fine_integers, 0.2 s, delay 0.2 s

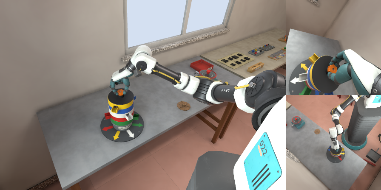R 500 -442 242, 0 0 -100, 98 20 0, 21, tips 16 28 124, 24 62 125, 7 65 125, -9 40 60, -21 40 54. Base. Camera 254 217 790, 15 -76 -63, -97 -22 3
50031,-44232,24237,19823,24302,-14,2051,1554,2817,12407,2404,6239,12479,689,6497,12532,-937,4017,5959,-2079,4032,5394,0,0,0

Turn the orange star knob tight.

50184,-44213,24252,25459,18347,16,551,1795,5867,11205,2145,5053,12023,566,4680,11727,-1037,4117,5659,-2079,4032,5194,6,-11,-3
